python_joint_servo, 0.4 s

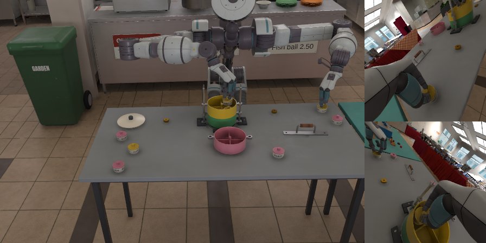R joints 137 53 -89 130 76 -62 42, 624 -52 146, 3 3 -100, 76 65 5, 2, tips 22 41 153, 24 70 154, 9 56 78. L joints 121 103 -86 126 96 -49 -9, 549 466 52, 4 -2 -100, -87 50 -5, 4, tips 21 -40 153, 24 -74 155, 9 -55 93. Torso joints 282. Camera 2251 -185 1001, -85 -6 -53, -4 100 -4
right.servo_j([2.389, 0.925, -1.550, 2.263, 1.327, -1.081, 0.734])
right.gripper.move(0.002)
right.move_thumb(0.022, 0.041, 0.153)
right.move_index(0.024, 0.070, 0.154)
right.move_middle(0.009, 0.056, 0.078)
left.servo_j([2.110, 1.792, -1.496, 2.193, 1.678, -0.860, -0.159])
left.gripper.move(0.004)
left.move_thumb(0.021, -0.040, 0.153)
left.move_index(0.024, -0.074, 0.155)
left.move_middle(0.009, -0.055, 0.093)
torso.move(0.282)

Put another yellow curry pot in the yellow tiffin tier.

right.servo_j([2.357, 0.928, -1.580, 2.273, 1.267, -1.054, 0.751])
right.gripper.move(0.000)
right.move_thumb(0.024, 0.050, 0.151)
right.move_index(0.026, 0.062, 0.152)
left.servo_j([2.108, 1.792, -1.497, 2.193, 1.676, -0.857, -0.160])
left.gripper.move(0.000)
left.move_thumb(0.021, -0.043, 0.152)
left.move_index(0.025, -0.069, 0.154)
left.move_middle(0.009, -0.054, 0.092)
